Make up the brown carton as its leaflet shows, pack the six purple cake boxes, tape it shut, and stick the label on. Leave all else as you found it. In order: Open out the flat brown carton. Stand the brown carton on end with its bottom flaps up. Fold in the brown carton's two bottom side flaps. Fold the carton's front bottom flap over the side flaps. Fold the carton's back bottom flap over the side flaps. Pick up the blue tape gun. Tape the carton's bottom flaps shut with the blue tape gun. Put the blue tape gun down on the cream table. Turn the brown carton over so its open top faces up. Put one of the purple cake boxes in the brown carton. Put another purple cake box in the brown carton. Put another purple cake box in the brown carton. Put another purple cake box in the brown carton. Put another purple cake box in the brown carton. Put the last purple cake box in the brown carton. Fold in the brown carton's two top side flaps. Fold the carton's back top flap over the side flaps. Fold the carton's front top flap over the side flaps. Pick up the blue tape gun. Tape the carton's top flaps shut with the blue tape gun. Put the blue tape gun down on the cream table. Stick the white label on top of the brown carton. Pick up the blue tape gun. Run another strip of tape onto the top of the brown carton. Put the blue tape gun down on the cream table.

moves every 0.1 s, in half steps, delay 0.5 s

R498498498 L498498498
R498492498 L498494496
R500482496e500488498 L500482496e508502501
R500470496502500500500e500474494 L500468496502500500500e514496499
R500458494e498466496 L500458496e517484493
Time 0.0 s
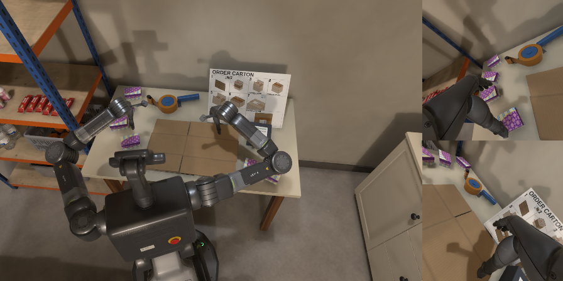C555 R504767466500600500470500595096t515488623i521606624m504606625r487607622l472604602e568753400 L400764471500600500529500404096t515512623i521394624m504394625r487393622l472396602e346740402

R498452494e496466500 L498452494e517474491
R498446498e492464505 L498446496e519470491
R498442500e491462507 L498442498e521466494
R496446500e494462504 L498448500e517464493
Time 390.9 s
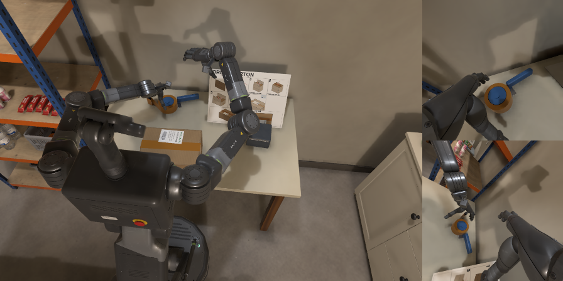C555 R485715504494597524418482554096t515464606i521629607m504630608r487631604l469625583e529707416 L436775514526597503512500401096t515528614i521378614m504378616r487378612l471382591e364709441

B508500500
B520500501
B530500502
B532499502
L500504506 B524499501
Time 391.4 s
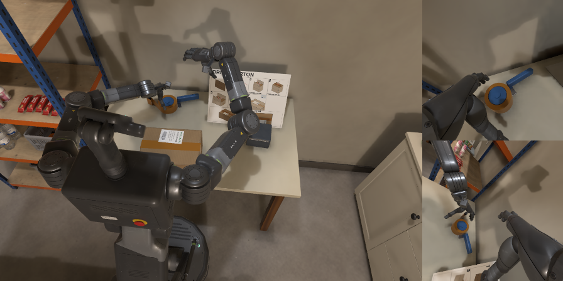C555 R485715504494597524418482554096t515464606i521629607m504630608r487631604l469625583e529707416 L436776514526597503512500401096t515528614i521378614m504378616r487378612l471382591e364710441

hold
hold
hold
hold
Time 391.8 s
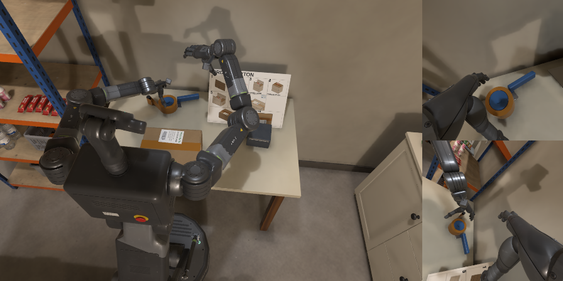C555 R486715513494597524418482554096t515464606i521629607m504630608r487631604l469625583e530707427 L436775523526596503512500401096t515528614i521378614m504378616r487378612l471382591e366710452

hold
hold
hold
hold
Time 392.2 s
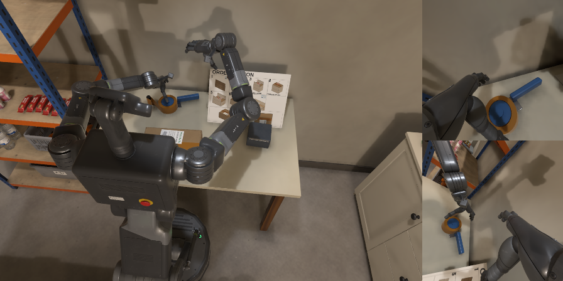C555 R486716519494597523418482554096t515464606i521629607m504630608r487631604l469625583e532707429 L437776529526597503513499401096t515528614i521378614m504378616r487378612l471382591e365709454

hold
hold
L497502497t500499500i500502501m500501500
L496534499t500496503i500503502m500503502r500504503l500504503
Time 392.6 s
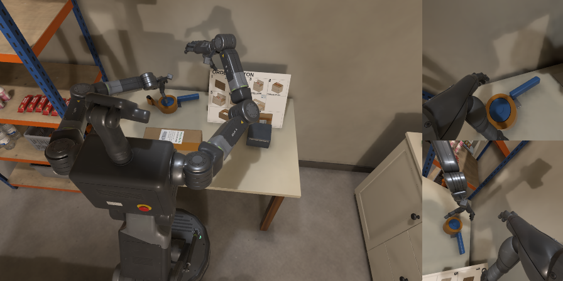C555 R486716518494597524418482554096t515464606i521629607m504630608r487631604l469625583e530707430 L437776528526597503512499401096t515528614i521378614m504378616r487378612l471382591e366710454

L493566498t500492504i500506503m500503501
L493574496t500498501i500502501m500502501r500502501l500501501
L493564496t500496501i500502501m500501500r500501501l500500501
L497554495t500487505i500507503m500504502
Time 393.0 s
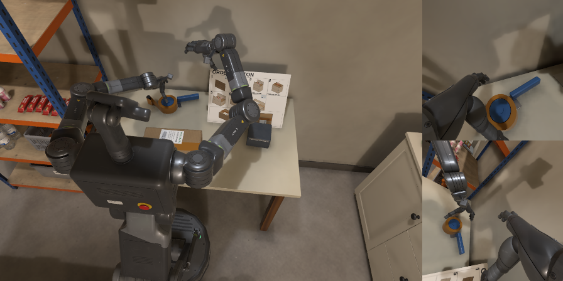C555 R486715517494597524418482554096t515464606i521629607m504630608r487631604l469625583e531707430 L437775527526596503512500401096t515528614i521378614m504378616r487378612l471382591e366710454

L498544494t500501500i500500501m500502502r500501501
L499540496t500495502i500503501m500502501
L498538499t500508498i500497499m500499501
L499522498t500505498i500498499m500499500
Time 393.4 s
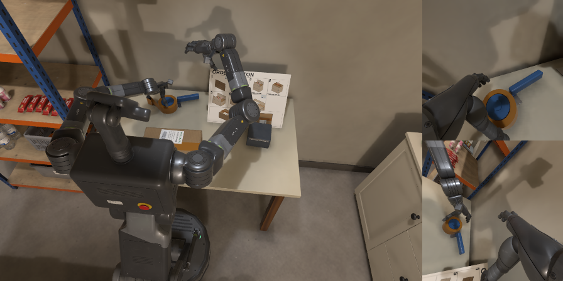C555 R486716518494597524418482554096t515464606i521629607m504630608r487631604l469625583e531707430 L436788527526597503512499401096t515523616i521383617m504381617r487381614l471384593e368717453

hold
hold
hold
hold
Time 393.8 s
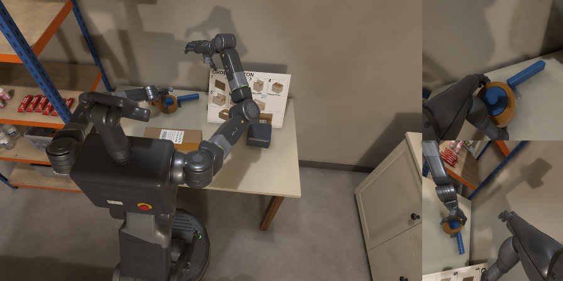C555 R486715518494597524418482554096t515464606i521629607m504630608r487631604l469625583e531707430 L436798527526596503512500401096t515517619i521385618m504383619r487382615l472386595e371722451

hold
hold
L499496498
Li500501501
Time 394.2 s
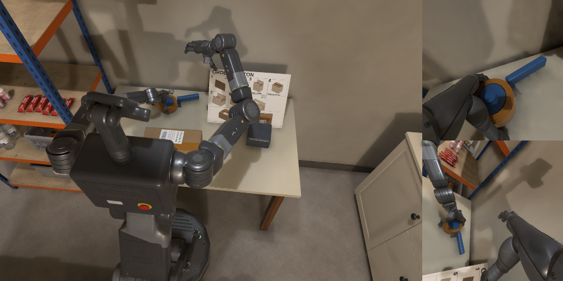C555 R486715518494597524418482554096t515464606i521629607m504630608r487631604l469625583e531707430 L436800527526597503512500401096t515523617i521382617m504382619r487382615l472386595e371723451

hold
Li500502501
hold
Lt500495503m500505503r500506503l500505504
hold
Li500501500m500505503r500505503l500505503
Lm500505503r500504503l500506504
Li500499500m500505503l500507505
Lt500499501m500500499r500505503
Lt500496503m500499499r500505502l500504502
Lt500495503r500506501l501500500
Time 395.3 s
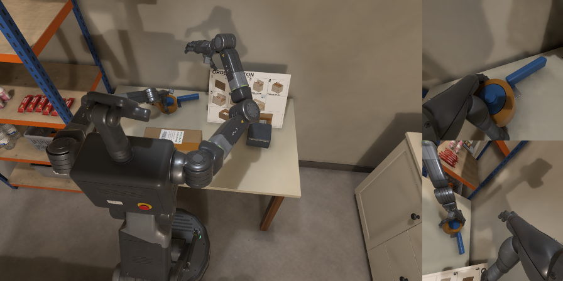C555 R486715518494597524418482554096t515464606i521629607m504630608r487631604l469625583e531707430 L436800527526596503513500401096t515519619i521383617m504387621r488387618l472391599e371723451

Lt500494503r500505500l500499499
Lt500497501i500503501r500497499l500495497
Lt500482504i500510504m500505501l499495497
Lt501465505i499517506m500509502r500498500
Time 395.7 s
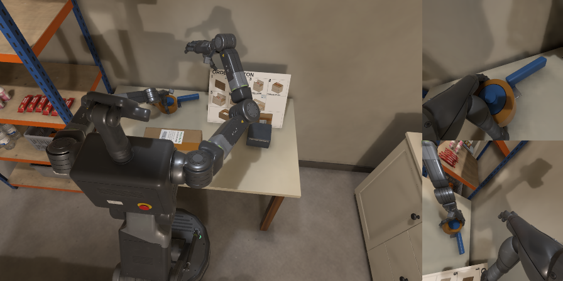C555 R486715518494597524418482554096t515464606i521629607m504630608r487631604l469625583e531707430 L436800527526597503512500401096t515517621i521382617m504388622r488393621l472399604e371723451

Lt501455503i499522507m500514502r500505501
Lt501460502i499522507m500515502
Lt500464501i499523506m500517502r500505502
Lr500499500
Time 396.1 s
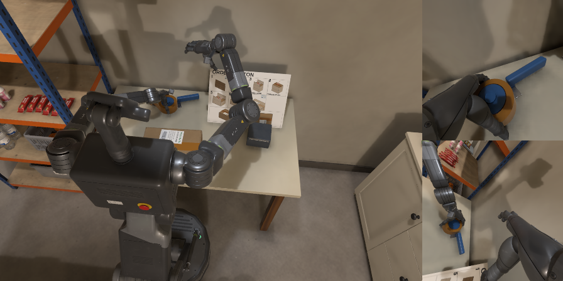C555 R486715518494597524418482554096t515464606i521629607m504630608r487631604l469625583e531707430 L436800527526596503512500401096t515512623i521384618m504388622r487392621l472395602e371723451

hold
Li500521506r501502500
Lr501504501
L498486499r501505501
L499460498
L499434498r500498500
L499424498
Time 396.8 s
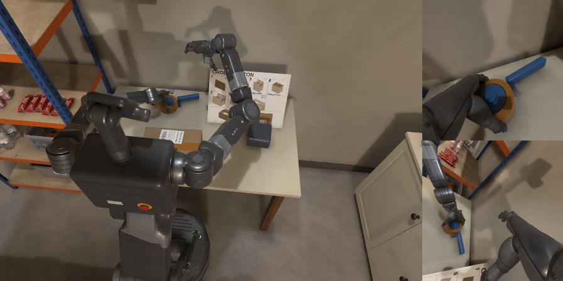C555 R486715518494597524418482554096t515464606i521629607m504630608r487631604l469625583e531707430 L436800527526596503512500401096t515504625i521386618m504388622r487392621l472394601e371723451

L500412492499494498500m501517502r500505501
L502392485497486495500t501464501i499521506r500503501
L510380468495480489500
L518382450494472487500r501504501
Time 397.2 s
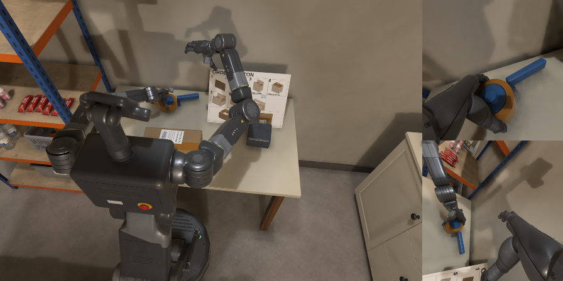C555 R486716518494597524418482554096t515464606i521629607m504630608r487631604l469625583e531707430 L436794527526597503513500401096t515505625i521386619m504388622r487392621l472394601e369719452

L526390433492468486500i499522506r501502500
L530392428491466484500
L530394426491466484500r500504501
L529398424491466484500
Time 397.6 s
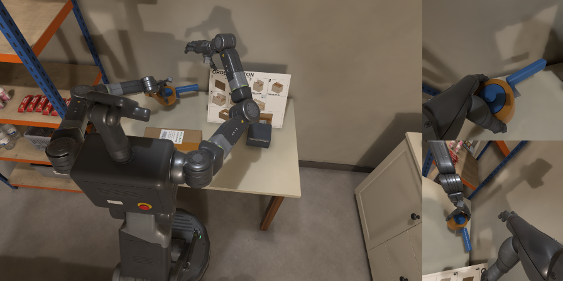C555 R486715518494597524418482554096t515464606i521629607m504630608r487631604l469625583e531707430 L436777525528596504519498402096t515504625i521386618m504388622r487392621l472394601e365712454

L529400424491466484500
L529404424491466484500
L530406426491468484500
L530406426492468486500
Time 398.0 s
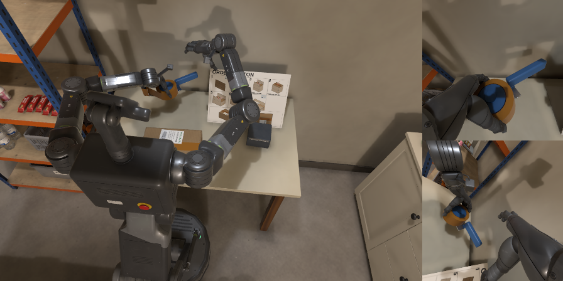C555 R486715518494597524418482554096t515464606i521629607m504630608r487631604l469625583e531707430 L442754512537593506541490409096t515504625i522386618m504388622r487392621l472394601e361702454

L522426442493474489500t501465501r501505501
L511462470
Lr501499500
R496498499 L498496499499500498500
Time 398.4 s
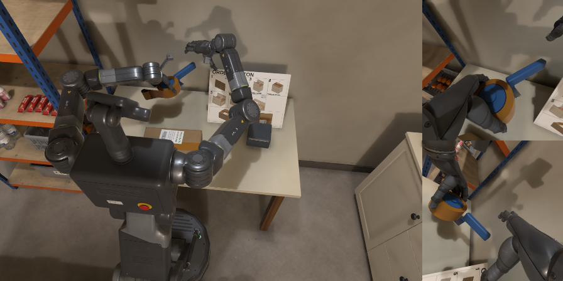C555 R486715518494597524418482554096t515464606i521629607m504630608r487631604l469625583e531707430 L449732495547588512562478425096t515505625i521386618m504388622r487393621l472394601e365691455

Li498521506m501518502r501505502
L497494497
Lr500504501
Lr500501500
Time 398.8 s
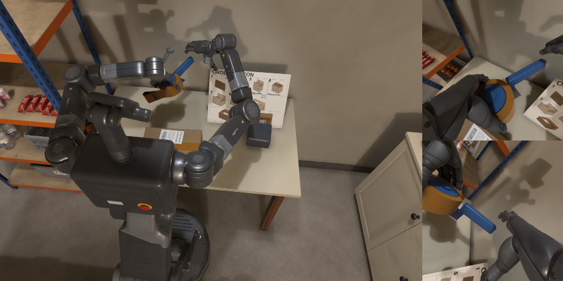C555 R486715517494597524418482554096t515464606i521629607m504630608r487631604l469625583e531707430 L453723488549586515569473433096t515504625i521386618m504388622r487392621l472394601e369687455

L497494497
Lr501503501
hold
hold
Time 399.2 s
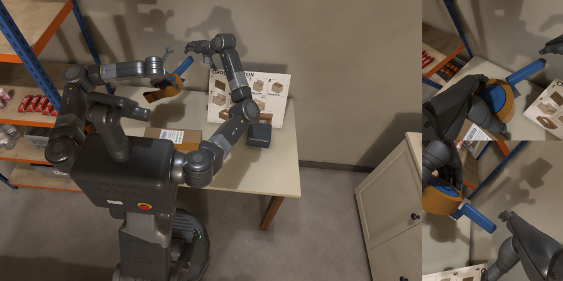C555 R486715518494597524418482554096t515464606i521629607m504630608r487631604l469625583e531707430 L453723488549586515569472433096t515504625i521386618m504388622r487393621l472394601e369687455

B497502500
B488507502
L495494495502500499500 B475515504
B464522505
Lt501466501r501502500 B455528506
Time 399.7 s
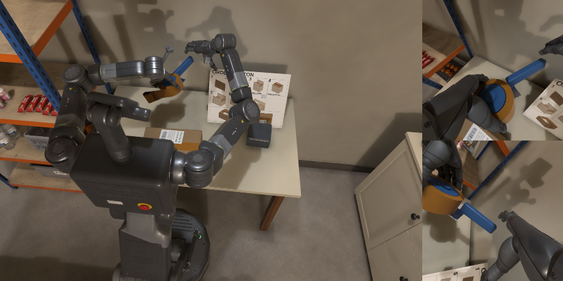C555 R486715518494597524418482554096t515464606i521629607m504630608r487631604l469625583e531707430 L452723488549586515569472433096t515504625i521386618m504388622r487392621l472394601e369687455

B450531507
Lr501503501 B450531508
Li499521506r501507502 B454528507
B462523505
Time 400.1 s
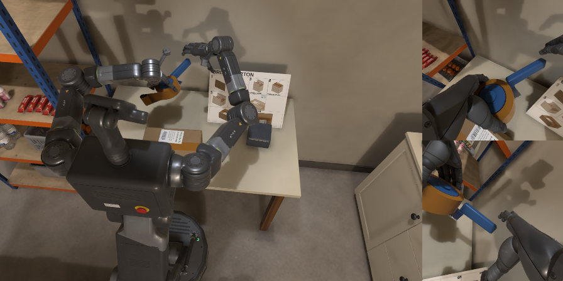C555 R479716511494597523417482553096t515464606i521629607m504630608r487631604l469625583e524707422 L445723480549586516569472434096t515504625i521386618m504388622r487392621l472394601e361687446

Lr500503501 B473516504
Lr501500500 B486508502
hold
Lm501519502r501503501
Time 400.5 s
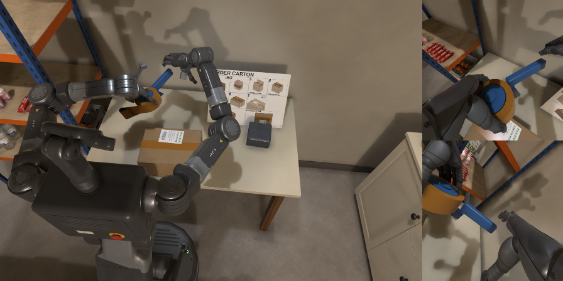C555 R459715490494597524416482551096t515464606i521629607m504630608r487631604l469625583e507707405 L426722459549585517571472435096t515504624i521386618m504388622r487393621l472394601e345687425

Lt501467501r500505501
hold
L493492489
Lt501467502r501500500
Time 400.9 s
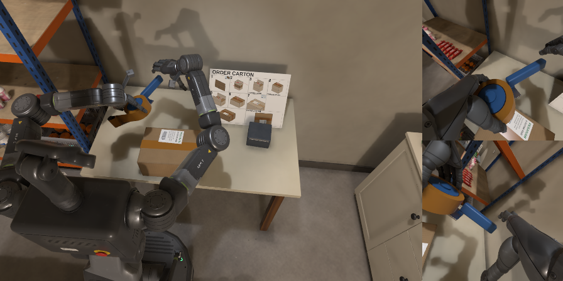C555 R452715483494597524416482551096t515464606i521629607m504630608r487631604l469625583e501707398 L420722452549585518571472435096t514504624i521386618m504388622r487392621l472394601e339687417

hold
hold
Lr501506502
hold
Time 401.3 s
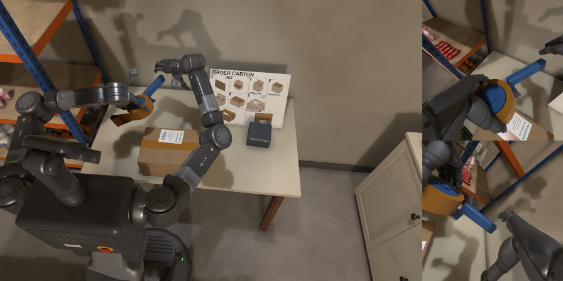C555 R454716485493597524416482551096t515464606i521629607m504630608r487631604l469625583e502707398 L421723453549586517571472436096t515505624i521386619m504389622r487393621l472394601e339687418

R490498494
R460508487 Li499520506m501518502r500499500
R429518483
R412522481 Lr500501500
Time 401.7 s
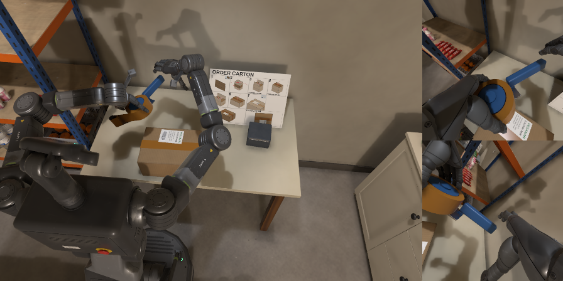C555 R454715484493597524416482551096t515464606i521629607m504630608r487631604l469625583e501707398 L421723453549585517571472436096t514505624i521386619m504388622r487392621l472394601e339687418

R414524483
R428532490
R445540494 Lt502467502r501503501
R471544500
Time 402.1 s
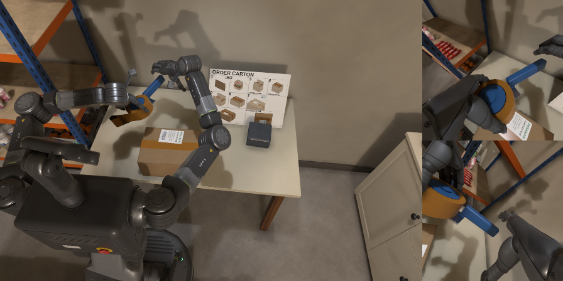C555 R449717483494597524416482551096t515464606i521629607m504630608r487631604l469625583e501708398 L421723453549586517571472435096t514506624i521387619m504389623r487393622l472394601e339687418

R487544505
R496546509
R496542509 Lr500501500
R497524505
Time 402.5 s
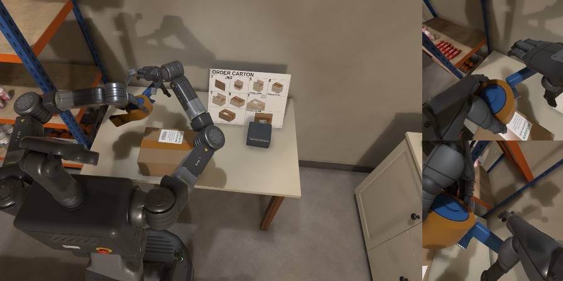C555 R432725481494597524416482551096t515464606i521629607m504630608r487631604l469625583e495713400 L421723453549585517571472436096t514506624i521387619m504389623r487393621l472394601e339687418

R498506498502500500500
Lr501504501
hold
hold
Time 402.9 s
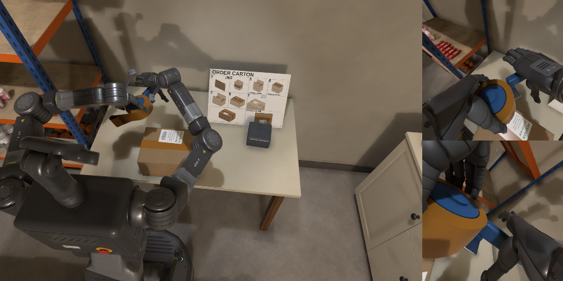C555 R430733483494597524416482551096t515464606i521629607m504630608r487631604l469625583e494717400 L421723453549586517571472436096t515506624i521387619m504389623r487393622l472394601e339687418

Li498519505r500501500
R499496496
hold
hold
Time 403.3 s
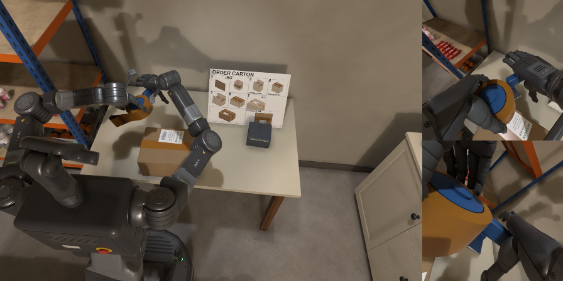C555 R430736483494597524416482551096t515464606i521629607m504630608r487631604l469625583e493719400 L421723453549585517571472435096t515506624i521387619m504389623r487393621l472394601e339687418

hold
Rt507504504i500501500m500501500
Rt536527511i502505498m500503501r500501500
Rt561560504i504509495m500514499r499504499l498499501
Rt559590484i505511492m500518496r497510496l495499501
R497496497t523601463i504506495m500515495r496511495l492500499 Lt500467502i499519506m502519503r501502501
Rt487587459i502505495m500506498r496506498l493500499 Lt503460501m502512502r502505501
Rt483561466i501502498r498501500l495501498
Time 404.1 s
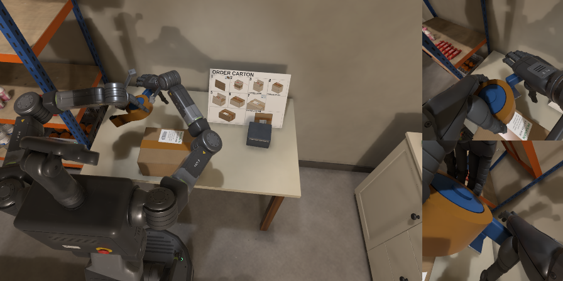C555 R430736483494597524416482551096t527470611i521631606m504631608r487631604l469625583e493719400 L421723453549585517571472436096t515506624i520387619m503389623r487393621l472394601e339687418

Rt487538474i500493507r499501499
R475474489t490526486i498448526m500478516r500489509 Lt504463500i501523507r503507502
Rt477519494i496406507m501421517r503445522l502475516
Rt466509500i496406466m501394478r507403497l512432511
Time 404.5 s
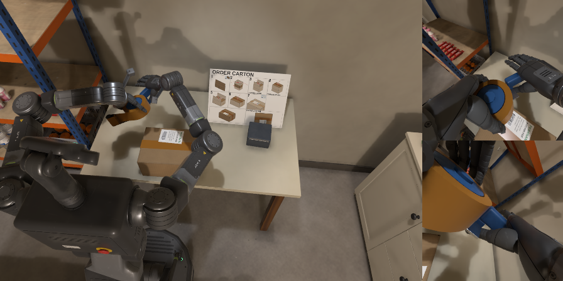C555 R433738484495597525415483550071t576561603i527643597m504651604r483643599l463622587e494719399 L419721453547586519573474437096t512504625i518384618m501387622r485390620l471394601e338686417

Rt463505499i498444450m501420442r507412453l517418477
Rt471511493i499484465r509454440l513444453
Rt483506496i499498478r502491465l507483460
Rt492502496i500502484m501503487r499500486l503500478
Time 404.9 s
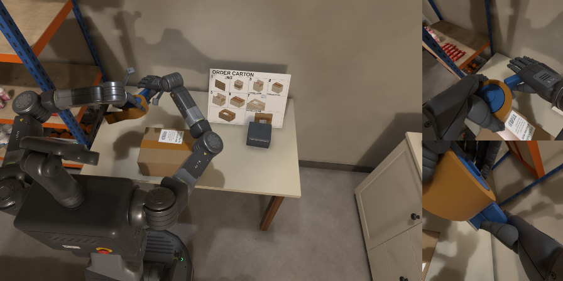C555 R432738484495596527414482548033t573561604i523598617m504619623r483624613l461617592e495720399 L419721453546587519574474437096t510500625i519384617m501385621r485388619l471394601e339685417

Rt494502496i500504484m501505488r499501485l501504477 Lt512463501i501520507m499514502r500506502
Rt497501496i501506485m501505486r499502484l501505476
Rt500501496i501506483m501507487r499503483l501506475
Ri502507484m501507486r499504482l501507475
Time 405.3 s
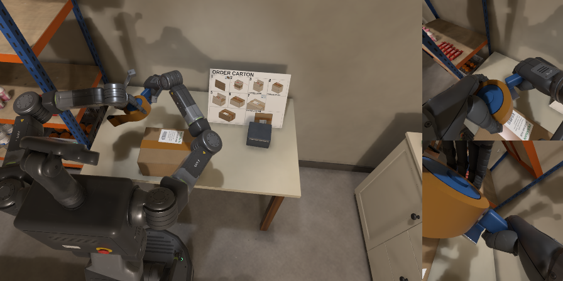C555 R431736484493597524415481549000t538564604i520540577m505537576r491536575l476536574e493719400 L420722453548586518572473436096t506501624i519385618m504386622r487389620l471394601e339686418

Rt500501497i502508482m501508485r499505481l501507475 Lt513463501m500513502
Rt500502500m501509484r498506480l501508474
Rt500500503i502508481r498506479l502507475
Ri502508482m500510483l503507475
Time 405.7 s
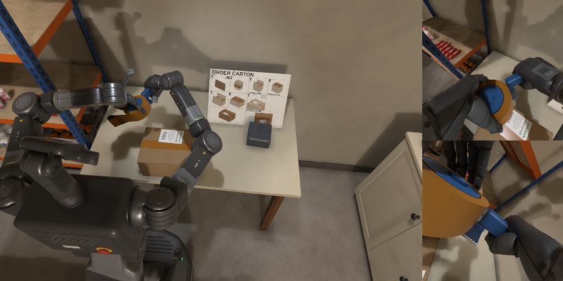C555 R431736484491597524415480549000t533565601i520538575m505536574r491534573l476534572e494719399 L420722453550585517571472435096t506502624i519385618m503386622r486389620l471394601e338687417

Rt499501501r499507479l502507474
Ri501508481m500510483 Lt513462501m499513502
Rt499502500r499506478
Ri501508480m501509482l501509473
Rr498506477l501509475
Ri502508480l501509474 Lt514462500m499512501r500505501
Rm501509482r498507476l501510475
Ri502508480m501509481l501509474
Rl501510475 Lt514462501r501503501
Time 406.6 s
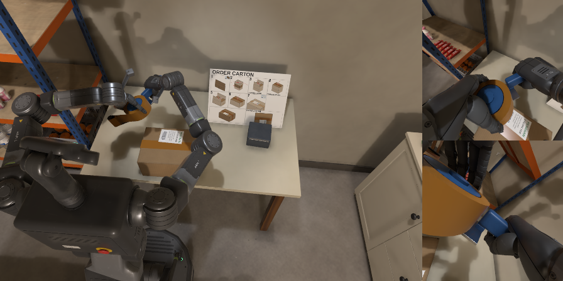C555 R431736484491596525415479548000t535563603i520537574m505535573r491533572l478532570e494720399 L420722452551585517570471435096t508502624i519385618m503386622r486390620l471394601e337687417

Ri502508479l501509474
Rl501510475 Lt507463501i501521506m502514502r502505501
Rm500510481l501509474
Ri501508479l501510475
Rl501509474
Ri501508478l501510475
Rl501509474
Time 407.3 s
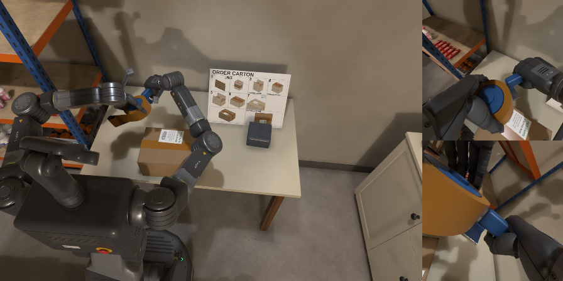C555 R431737484490596525415479548000t535563603i520536573m506534573r491532571l478531570e494720399 L420722452551584516570471434096t509503624i519385618m503387622r486390620l471394601e337687417

Rl501510475 Lt511462501i501519506m500513501r501504501
Rm501510480l500509474
Rl500509475
Rr499508476l500509474
Rl500509475
Rl500509474 Lt512462501m500513502
Rl500510475
Rm500510480l500509474
Rr498508476l500510475
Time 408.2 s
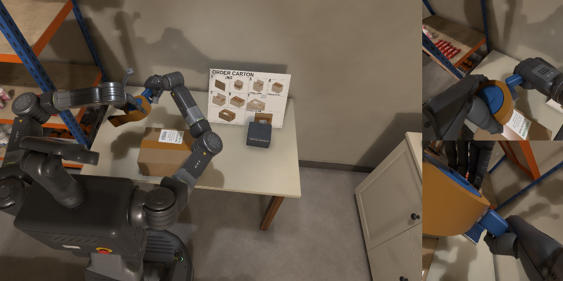C555 R431737484490596526415479548000t535562604i520536573m506534572r491532571l478531570e494720399 L420722452551584516570470435096t507503624i519386618m503387622r486391620l471394601e337687417

Rl500509474
Rl500510475
Rl500509474
Ri502508479l500510475 Lt513461501
Rl500509474
Rl500510475
Rl500509474
Rl500510475
Rl500509474
Rl500510475
Rl500510474
Rl501510475
Rl500510474
Rl500510475
Rl500509474
Rl500510475
Rl500509474
Rl500510475
Rl500509474
Rl500510475
Rl500509474
Rl500510475
Rl500509474 Lt513463502i501518506m499512502r500504501
Rl500510475 L505506503t506483503i500509504m499506501r500502501
Rm501510481l500509474 Lt500499500i500501500m501500500r500499500
Rl500510475 Lt501500500i500499499m501499499r501499499l500499499
Rl500510474 Lt500501500i501499499m501498498r501498499l500498498
Rt499503498i501509479l500510475 Li501499499m500498498r501499499l500497498
Rr498509476 Lt500501500i501499499m500497498r501498498l500496497
Lt503510496i502492494m501492494r502493495l501494495
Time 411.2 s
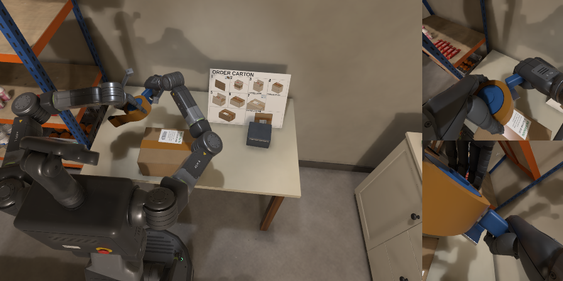C555 R431737484491596526415479548000t535562604i520536573m506533572r491531571l478531570e494720399 L420722453551584516570470435096t509505624i518384618m502387622r485390620l471394601e337687417

Lt504517492i503491493m501494495r503494495l501493495
L502500498t505516493i503491493m501497498r504493495l501494495
Lt504507497i501499499m501502502l501497497
Rm500511482r497509476 Lt502500500i500503503m500504503r503497498l501497497
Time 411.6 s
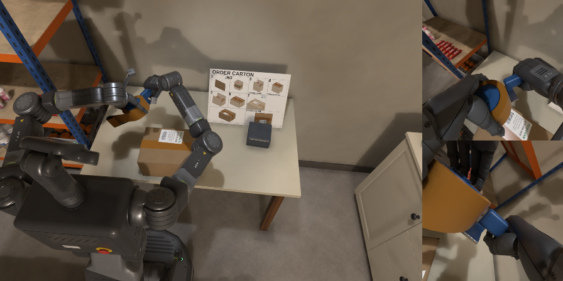C555 R430736483493596526415481549000t536562604i520535572m506533571r491530570l478530570e494719399 L421722453549585518572472436096t509508623i518381615m503383620r485385617l471390598e339687418

Li500506505m500505503r501499499l501499499
Rm499512483 Li500505504r500501501
Lt501499500i500505504r499503502l501503503
Lt502500500i500504503m500504502r498504503l500504504
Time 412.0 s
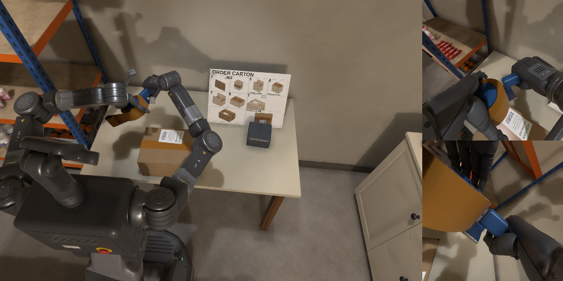C555 R430736483494597525415481550000t536562604i520535572m506533571r491530570l478529570e494719399 L421723453549585518571472436096t513524617i521371608m504378616r488377611l471383592e339687418

Lr499504503
Ri501510480 Li500503502m501503501l500503503
Rt499503499
L497492497i500502502
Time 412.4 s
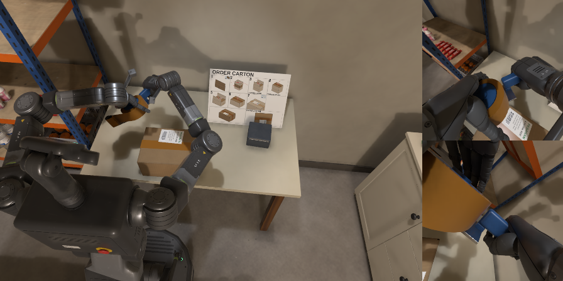C555 R430736483494596526415482550000t536562604i520535572m506533571r491530570l478529570e494719399 L421723453549585518571472436096t515523617i521377613m504381618r489376611l472382591e339687418

Rm500512484 L491472498t499500500r500501501
L485454497i500502501m500501500
L481444498t499500500i500501500
R517490492502500500500 L486464493500510502500i500501500
R563476480512490499500i500510481 L501506485505534505500i500501501
